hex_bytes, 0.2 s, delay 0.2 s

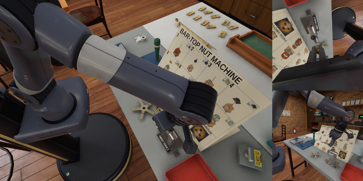R 46 477 203, -17 95 27, -88 -2 -47, 11. Base. Camera 646, -9 82 57, 99 11 0

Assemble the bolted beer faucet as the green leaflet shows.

A227F97D07EB807806FF3800800800
